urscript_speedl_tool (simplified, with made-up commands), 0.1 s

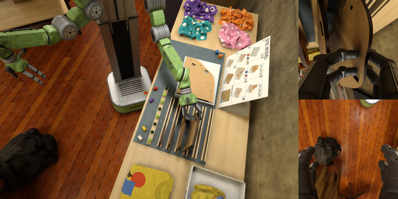R -626 806 515, 0 100 0, 96 0 -27, 126, tips 18 -74 147, 18 74 147, -18 74 147, -18 -74 147. L 245 897 304, 27 53 -80, 94 -32 11, 0, tips 17 24 147, 18 11 127, -18 11 127, -18 25 148. Base. Camera 1028, 1 90 43, 100 -1 0

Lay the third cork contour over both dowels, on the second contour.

right: speedl(in_tool([0.000, 0.000, 0.000, 0.00, 0.00, 0.00]), a=5)
right: rq_move(0)
right: set_thumb([0.000, 0.000, 0.000])
right: set_index([0.000, 0.000, 0.000])
right: set_middle([0.000, 0.000, 0.000])
right: set_ring([0.000, 0.000, 0.000])
left: speedl(in_tool([-0.034, 0.125, -0.153, -0.05, 0.20, -0.30]), a=5)
left: rq_move(255)
left: set_thumb([0.000, 0.000, 0.000])
left: set_index([0.000, -0.018, 0.010])
left: set_middle([0.000, -0.014, 0.021])
left: set_ring([0.000, 0.000, 0.000])
set_base([0.000, 0.000, 0.00])
